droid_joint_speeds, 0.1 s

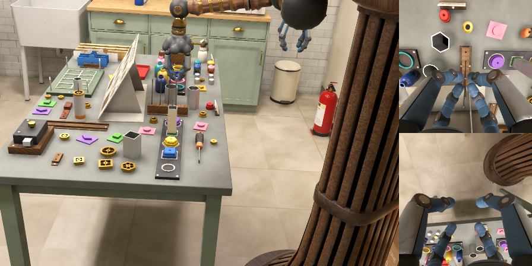R joints 68 80 -88 129 83 -98 -30, 525 -302 308, 0 0 -100, 0 100 0, 69, tips 0 -45 179, 44 0 179, 0 44 179, -44 0 179. L joints -48 84 103 88 -84 -77 -34, 741 170 185, 0 0 -100, -99 -13 0, 19, tips 0 19 179, 19 0 179, 0 -19 178, -19 0 179. Torso joints 522. Base. Camera -680 1238 872, 67 -57 -48, -62 -78 6

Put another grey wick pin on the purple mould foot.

[0.00, 0.00, 0.00, 0.00, 0.00, 0.00, 0.00, 0.65, 0.000, 0.000, 0.000, 0.000, 0.000, 0.000, 0.000, 0.000, 0.000, 0.000, 0.000, 0.000, 0.01, -0.08, 0.04, -0.07, 0.07, 0.05, 0.04, 0.90, 0.000, 0.000, 0.000, 0.000, 0.000, 0.000, 0.000, 0.000, 0.000, 0.000, 0.000, 0.000, 0.001, 0.000, 0.000, 0.00]
